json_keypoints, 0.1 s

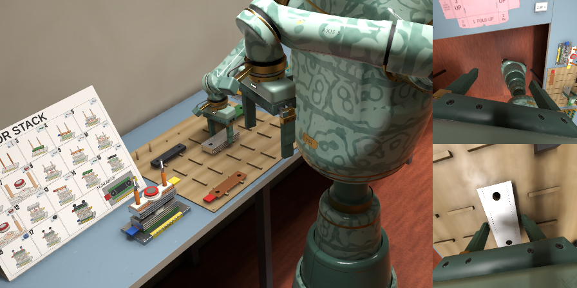R 147 -503 31, -1 0 -100, 35 -94 -1, 69. L 427 254 527, 0 0 -100, 0 -100 0, 110. Base. Camera 880 987 1068, -36 -76 -54, -88 47 -8
{"right": {"points": [148.3, -503.9, 151.4, 131.9, -461.8, 31.7, 163.0, -545.1, 31.1]}, "left": {"points": [427.1, 254.4, 646.7, 426.8, 189.3, 526.8, 426.6, 319.3, 526.6]}, "base": [0.0, 0.0, 0.000]}

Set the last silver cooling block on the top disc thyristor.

{"right": {"points": [147.7, -503.1, 147.3, 131.5, -461.0, 27.6, 162.7, -544.2, 27.1]}, "left": {"points": [427.1, 254.6, 646.7, 426.7, 189.4, 526.8, 426.6, 319.4, 526.6]}}
